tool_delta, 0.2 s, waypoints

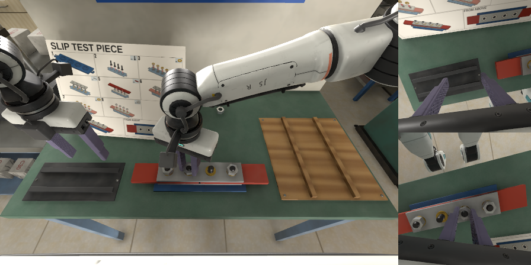R -28 437 210, 0 100 0, -92 0 38, 26. L -292 391 230, 0 100 0, 100 0 -8, 80. Base. Head 0 53. Camera 1305, 0 80 61, 100 0 0

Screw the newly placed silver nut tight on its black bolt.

R500500499500499554512 L500500501 B500500500 E501500
